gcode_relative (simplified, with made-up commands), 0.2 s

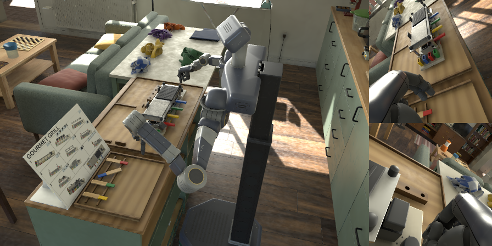R 430 -538 104, 18 2 -98, 96 -23 17, 0, tips 25 47 82, 17 51 125, 6 44 79, -10 40 69, -24 38 64. L 362 308 231, -1 0 -100, -26 97 0, 66, tips 15 -6 125, 24 -88 126, 6 -87 125, -10 -40 66, -21 -39 59. Base. Camera -85 1356 1154, 20 -79 -58, -96 -27 3

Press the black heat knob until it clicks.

T1 G91 G1 X0.9 Y-0.1 Z-1.5
T1 M100 (thumb) 0.1 -1.2 0.1
T1 M100 (middle) -0.2 -0.4 -3.9
T1 M100 (ring) -0.3 -0.2 -1.3
T1 M100 (little) 0.0 1.1 -1.7
